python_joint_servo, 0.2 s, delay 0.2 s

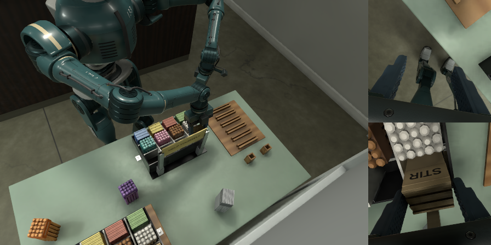R joints 92 1 -113 78 -97 71 103, 498 27 134, 22 -9 -97, 40 92 0, 60. L joints 90 59 -113 119 79 -70 75, 373 245 121, -1 0 -100, 21 -98 -1, 60. Torso joints 489. Base. Camera 668 -465 957, -24 49 -83, 81 58 10
right.servo_j([1.604, 0.023, -1.971, 1.357, -1.695, 1.233, 1.805])
right.gripper.move(0.060)
left.servo_j([1.569, 1.022, -1.973, 2.075, 1.371, -1.226, 1.303])
left.gripper.move(0.060)
torso.move(0.489)
base.move(0.000, 0.000, 0.000)

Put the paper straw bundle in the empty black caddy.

right.servo_j([1.689, 0.052, -1.911, 1.403, -1.633, 1.306, 1.786])
